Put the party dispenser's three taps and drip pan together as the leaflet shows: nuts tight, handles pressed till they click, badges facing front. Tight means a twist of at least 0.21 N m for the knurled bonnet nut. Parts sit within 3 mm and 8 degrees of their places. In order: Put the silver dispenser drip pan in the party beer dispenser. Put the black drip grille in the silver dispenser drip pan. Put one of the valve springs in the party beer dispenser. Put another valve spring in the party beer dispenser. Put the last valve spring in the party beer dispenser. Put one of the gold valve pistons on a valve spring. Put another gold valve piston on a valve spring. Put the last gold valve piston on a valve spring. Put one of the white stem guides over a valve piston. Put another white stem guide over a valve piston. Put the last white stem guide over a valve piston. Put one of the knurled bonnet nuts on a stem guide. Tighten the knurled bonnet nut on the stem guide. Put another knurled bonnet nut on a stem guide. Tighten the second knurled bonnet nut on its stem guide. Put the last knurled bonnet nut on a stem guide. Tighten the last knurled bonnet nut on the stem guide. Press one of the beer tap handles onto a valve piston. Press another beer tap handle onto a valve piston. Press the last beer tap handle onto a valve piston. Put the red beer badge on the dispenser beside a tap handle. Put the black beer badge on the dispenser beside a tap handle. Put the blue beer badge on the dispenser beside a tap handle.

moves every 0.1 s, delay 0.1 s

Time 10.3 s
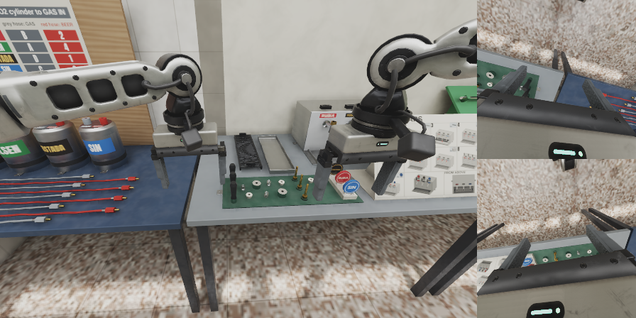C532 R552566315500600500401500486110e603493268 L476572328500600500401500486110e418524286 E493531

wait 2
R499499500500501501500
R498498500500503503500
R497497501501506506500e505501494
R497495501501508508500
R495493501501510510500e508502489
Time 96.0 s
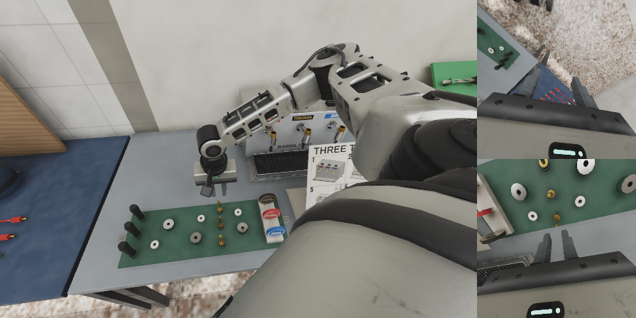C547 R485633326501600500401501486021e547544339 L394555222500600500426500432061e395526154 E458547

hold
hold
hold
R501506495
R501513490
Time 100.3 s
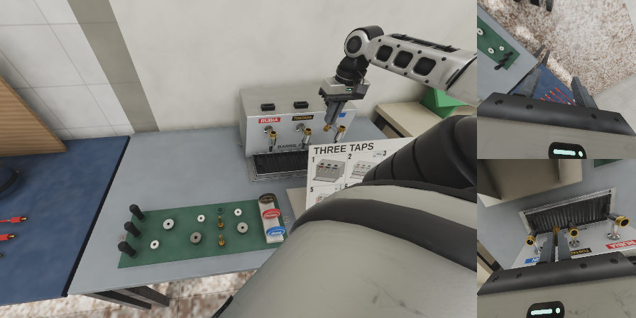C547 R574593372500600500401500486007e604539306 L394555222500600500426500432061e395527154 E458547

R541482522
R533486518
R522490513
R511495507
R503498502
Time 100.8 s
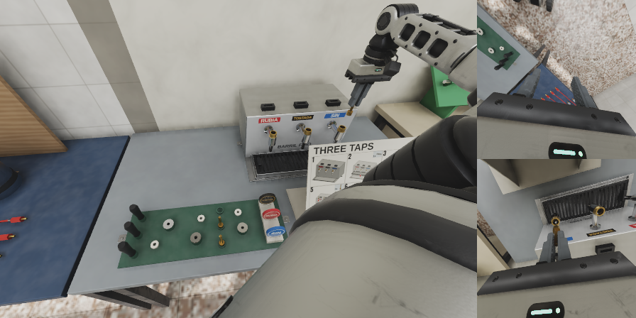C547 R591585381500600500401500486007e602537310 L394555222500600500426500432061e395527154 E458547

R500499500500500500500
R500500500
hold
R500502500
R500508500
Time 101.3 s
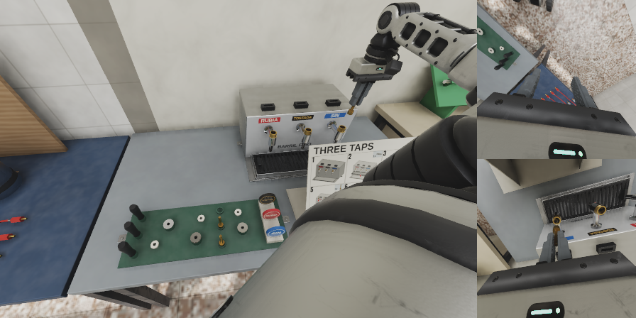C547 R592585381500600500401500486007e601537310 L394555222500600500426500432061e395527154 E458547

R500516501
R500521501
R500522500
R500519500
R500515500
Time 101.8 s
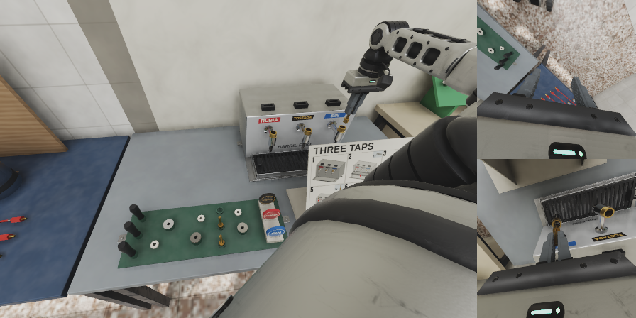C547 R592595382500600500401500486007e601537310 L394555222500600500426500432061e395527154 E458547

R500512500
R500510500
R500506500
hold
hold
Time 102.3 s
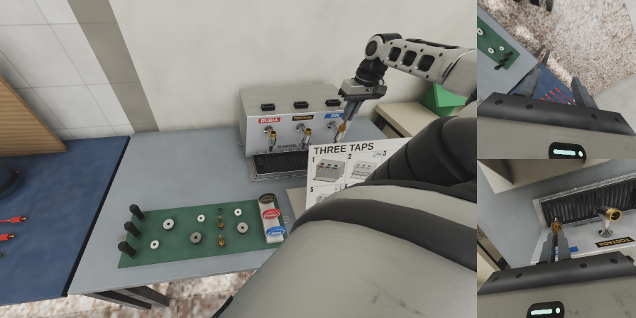C547 R592600382500600500401500486007e601537310 L394555222500600500426500432061e395527154 E458547

hold
R500505500e499503500
R500510500e499504501
R500511500
R500509500
R500505500
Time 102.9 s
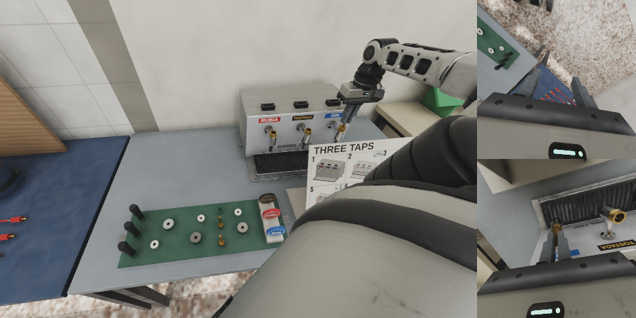C547 R592603382500600500401500486007e601538311 L394555222500600500426500432061e395527154 E458547

R500502500500500500513
hold
hold
hold
R500498500
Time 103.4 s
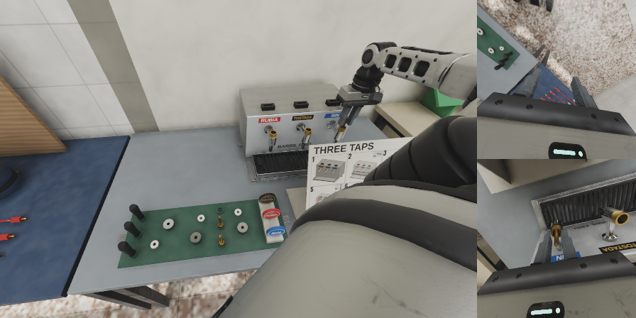C547 R592605382500600500401500486020e601538311 L394555222500600500426500432061e395527154 E458547

R500488500
R499476500
R494466497
R487462492
R475474483
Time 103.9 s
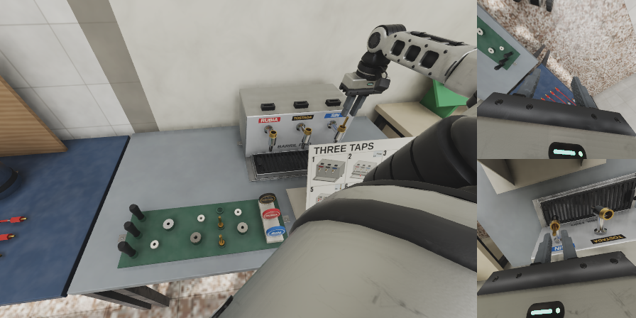C547 R590593381500600500401500486020e602538310 L394555222500600500426500432061e395527154 E458547

R463491476
R457505472e506504490
R455512472e504504493
R455514472e502503496
R456514472e500500500
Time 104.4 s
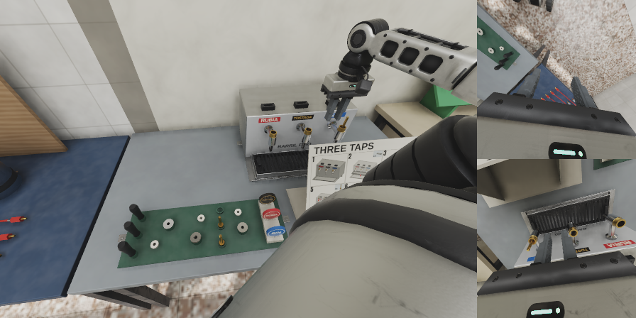C547 R569591367501600501401501486020e605539305 L394555222500600500426500432061e395527154 E458547

R456515472e498500503
R456515471
R455514472
R456515472
R457516472
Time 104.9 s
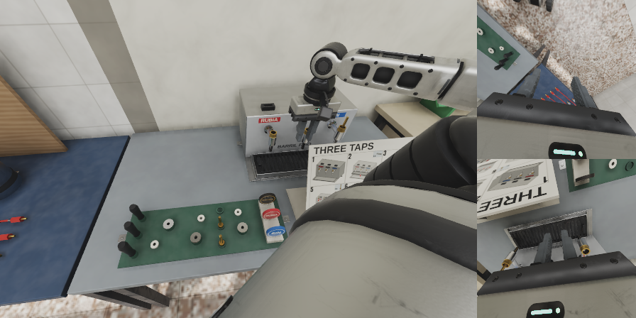C547 R546599351500600500401501486020e604539307 L394555222500600500426500432061e395526154 E458547

R457517472
R458518473
R458519473
R459521474
R460523474e464499531
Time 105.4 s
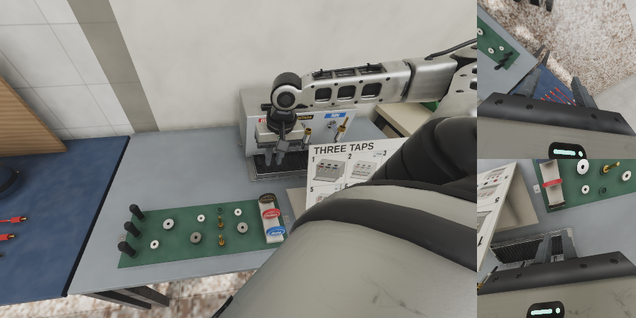C547 R523609336500600500401500486020e593537319 L394555222500600500426500432061e395526154 E458547

R460524474e460500530
R460524475500500501503e454502528
R461525475
R461525476
R462525476
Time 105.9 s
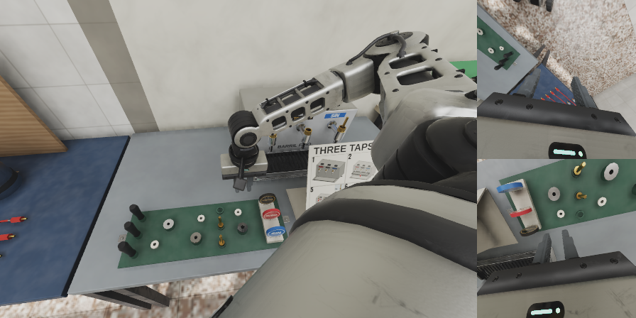C547 R502623322500600500401500486023e569538335 L394555222500600500426500432061e395527154 E458547

R464523477
R471518482
R480512487
R490506493
hold
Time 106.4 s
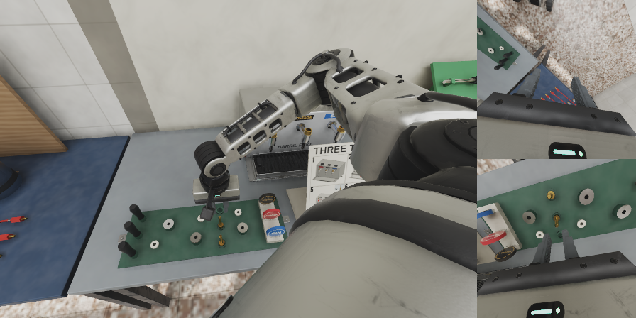C547 R487633312500600500401500486023e546546339 L394555222500600500426500432061e395527154 E458547

hold
hold
hold
R500506496e495501500
R501513492
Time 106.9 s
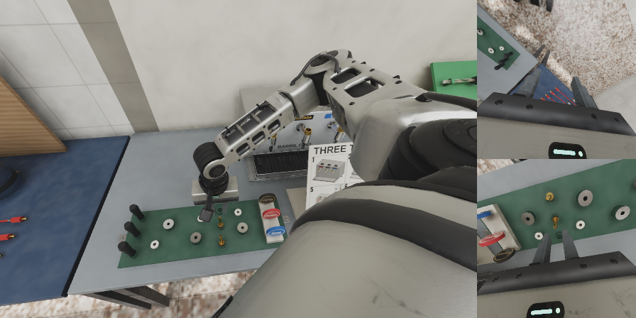C547 R486633311500600500401500486023e546546339 L394555222500600500426500432061e395527154 E458547

R501519494
R501521498
R500520499
R500517500
R500510500
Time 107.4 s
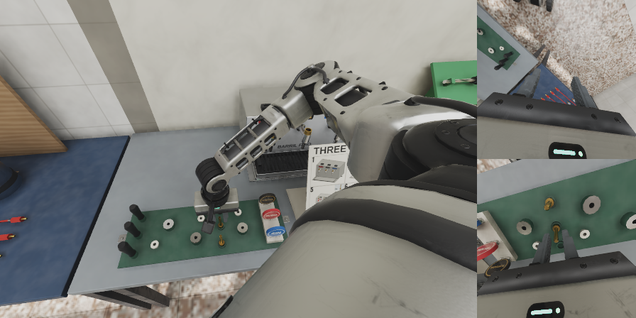C547 R487643309500600500401500486023e542551338 L394555222500600500426500432061e395527154 E458547

hold
hold
R501500500500500500477
hold
hold
R500500499
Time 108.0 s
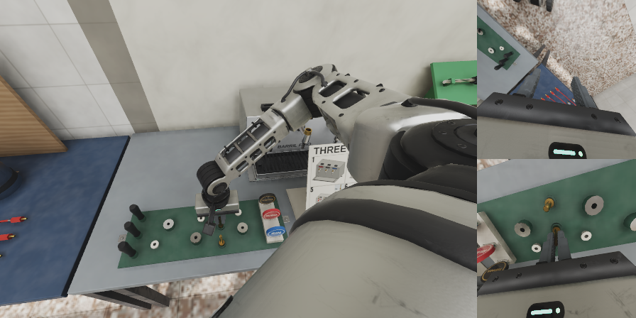C547 R487645309500600500401500486007e542553338 L394555222500600500426500432061e395527154 E458547

hold
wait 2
R500487500
R502474502e507484503
R511466511e520476503
R522464520
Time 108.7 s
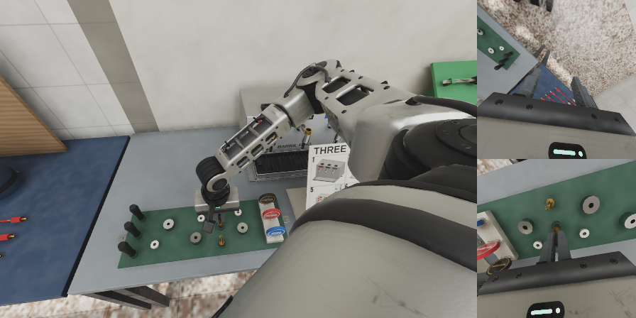C547 R487639309499600500401499486007e544549339 L394555222500600500426500432061e395527154 E458547

R531468527
R536473531
R537476533
R537476534
R537476534
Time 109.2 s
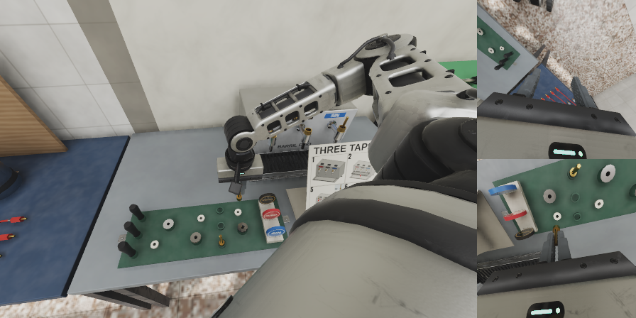C547 R503622324499600500401499486007e569539335 L394555222500600500426500432061e395527154 E458547

R538476534
R538477534
R538477533
R537476534
R537476534
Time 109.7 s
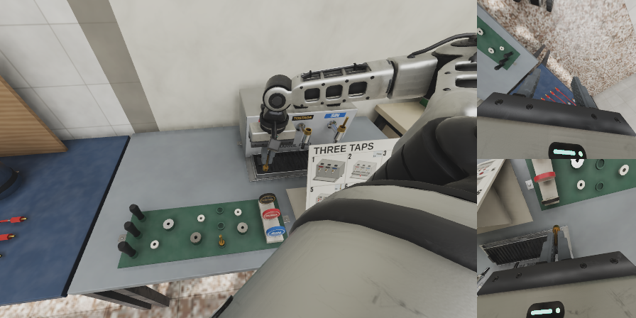C547 R523609343499600500401499486007e590536322 L394555222500600500426500432061e395527154 E458547

R537476534
R538476534
R538476533
R537477533
R536477533
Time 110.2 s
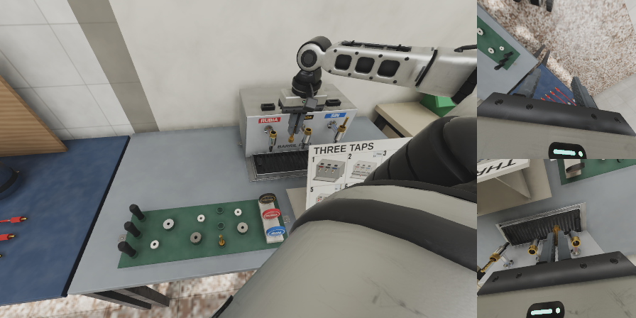C547 R544596362499600500401499486007e598537314 L394555222500600500426500432061e395527154 E458547

R535478531
R528482525
R519487518
R509494510
R503498503
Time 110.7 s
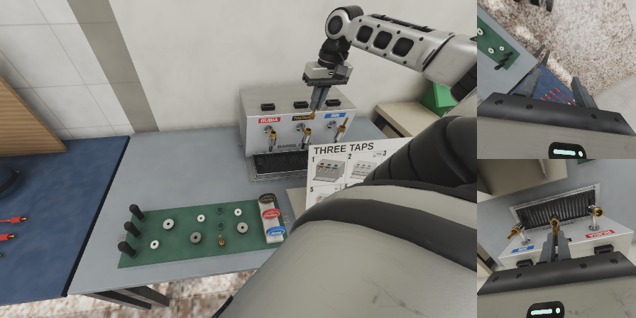C547 R560586376499600499401499486007e597536315 L394555222500600500426500432061e395527154 E458547

hold
R500500500
R500502500
R500509500
R500516500
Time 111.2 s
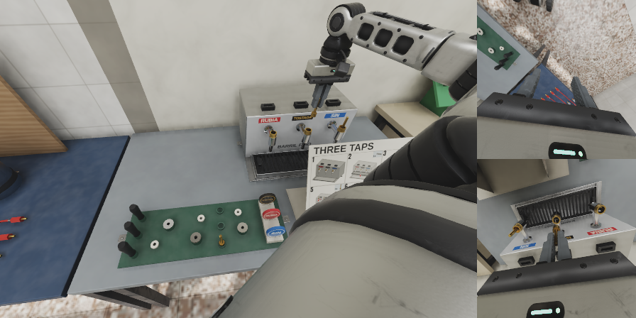C547 R561585377500600500401500486007e597536315 L394555222500600500426500432061e395527154 E458547

R500521500
R500522500
R500519500
R500516500
R500513500
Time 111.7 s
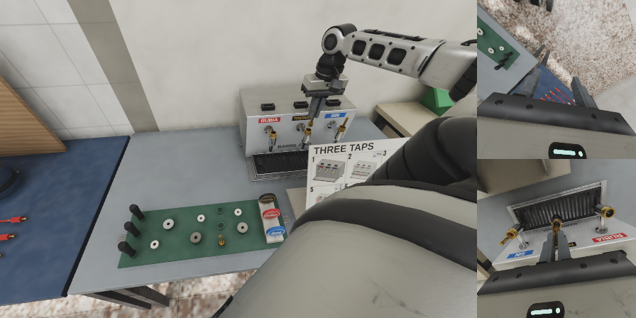C547 R561596377500600500401500486007e597536315 L394555222500600500426500432061e395527154 E458547

R500510500
R500506500
hold
hold
hold
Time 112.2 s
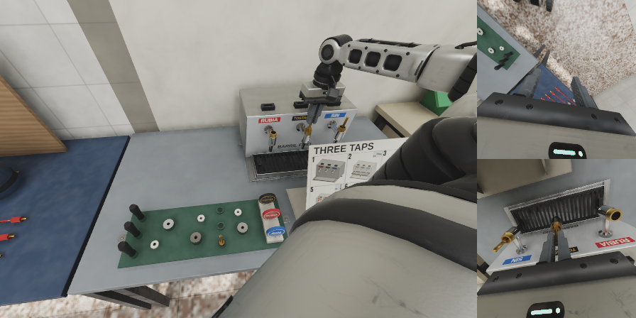C547 R561600377500600500401500486007e597536316 L394555222500600500426500432061e395527154 E458547

R500504500
R500509500
R500511500
R500510500
R500506500
R500502500500500500513
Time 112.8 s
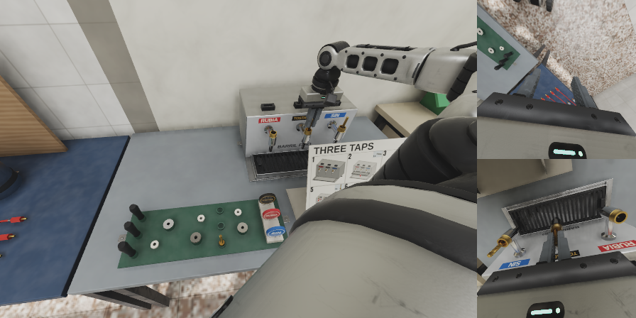C547 R561604377500600500401500486007e596536316 L394555222500600500426500432061e395527154 E458547

hold
hold
hold
R500498500
R500488500
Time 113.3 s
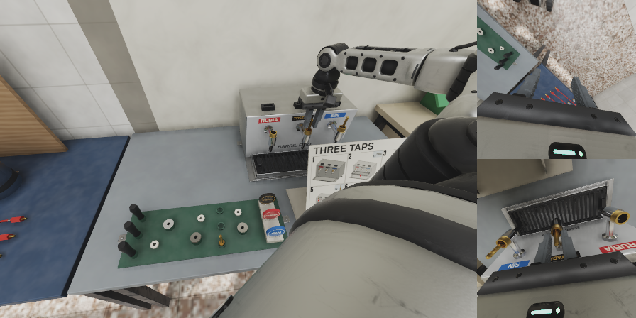C547 R561605377500600500401500486020e596536316 L394555222500600500426500432061e395527154 E458547

R499476499
R494465494
R488463487
R477481476
R468502467
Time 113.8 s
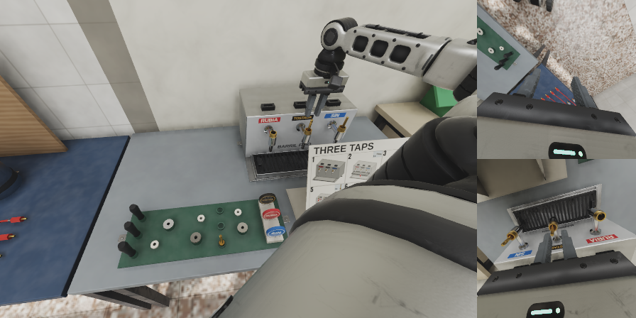C547 R557590373500600500401500486020e598536314 L394555222500600500426500432061e395527154 E458547

R465516463
R466521463
R466523463
R465523463
R465523463
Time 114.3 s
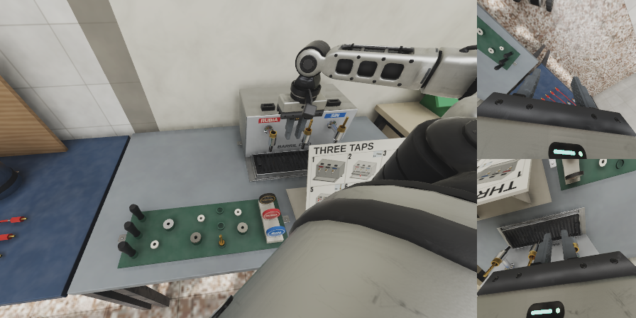C547 R539599353500600500401500486020e599536313 L394555222500600500426500432061e395527154 E458547

R465523464
R465522464
R466522464
R466522464500500500500e473504524
R466522464e467505526
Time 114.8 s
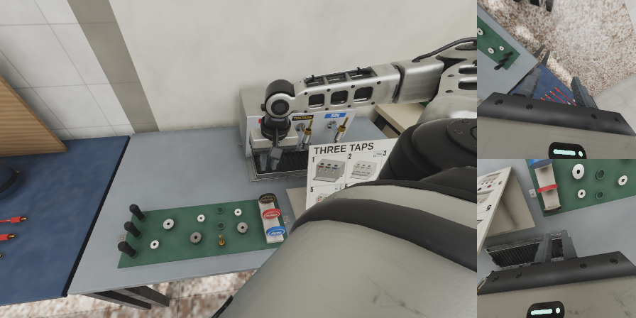C547 R520612333500600500401500486020e590537322 L394555222500600500426500432061e395527154 E458547

R465522464e462507526
R466522464e457511524
R466521463e452512522
R466522464500500501503
R466521465
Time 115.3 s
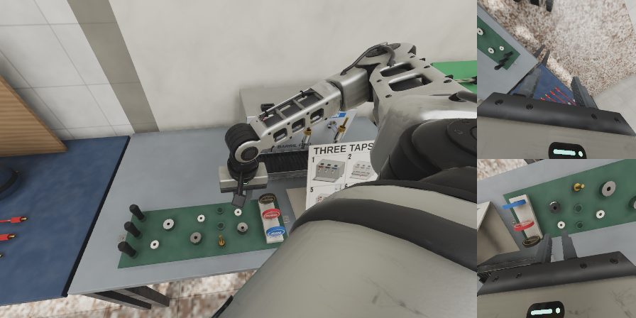C547 R502624313500600500401500486022e568542335 L394555222500600500426500432061e395527154 E458547

R468520467
R475516473
R483511481
R491506491
R497502497
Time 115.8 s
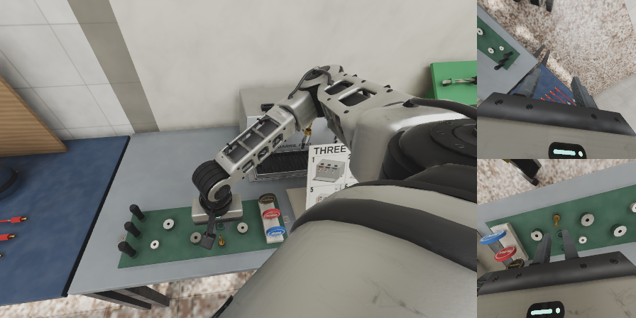C547 R489633298500600500401500486023e544553338 L394556222500600500426500432061e395527154 E458547

hold
hold
R501506496
R501513492
R501518493e493509498
R500520497e494508498
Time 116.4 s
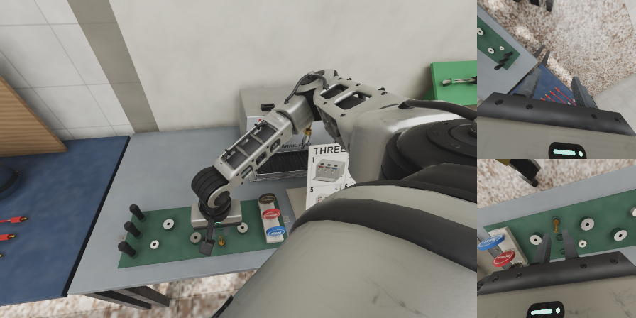C547 R489636296500600500401500486023e542555337 L394555222500600500426500432061e395527154 E458547

R500520500
R500517500
R500510500
hold
hold
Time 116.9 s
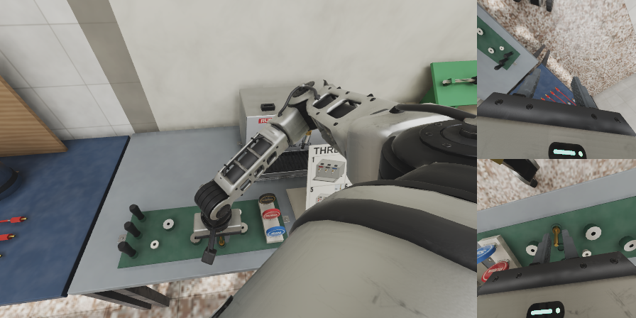C547 R489645295500600500401500486023e540560336 L394555222500600500426500432061e395527154 E458547

R501500500500500500477
hold
R500500500
hold
hold
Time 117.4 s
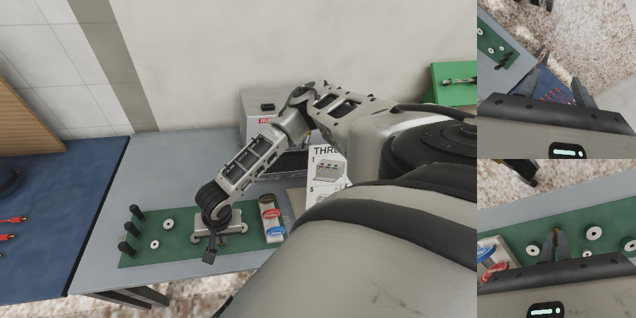C547 R489645295500600500401500486007e540560336 L394555222500600500426500432061e395527154 E458547

hold
R500489500
R501477502
R505468510
R510465519
R516467529e533470503
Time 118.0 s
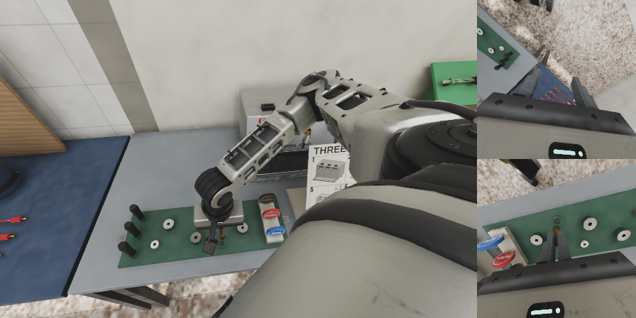C547 R490634298500600500401500486007e544555337 L394555222500600500426500432061e395527154 E458547

R520472536
R522475538
R522476539
R522476539
R521475540
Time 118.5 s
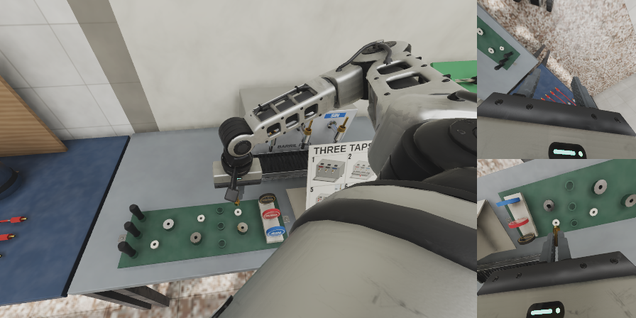C547 R501619318499600500401499486007e565542336 L394555222500600500426500432061e395527154 E458547

R521475540
R522476539
R522476539500500499500
R521476539
R521476539
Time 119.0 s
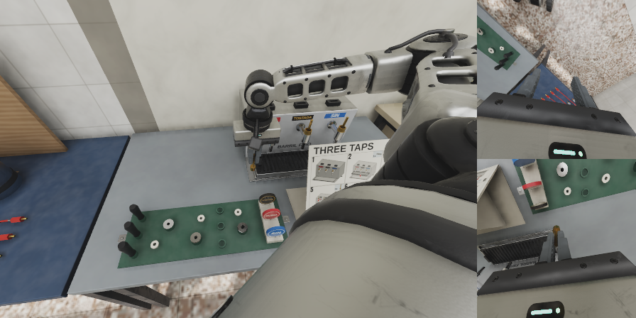C547 R512605340500600500401500486007e581537329 L394555222500600500426500432061e395527154 E458547

R522476539
R522475540
R521476539
R520476538
R519478535
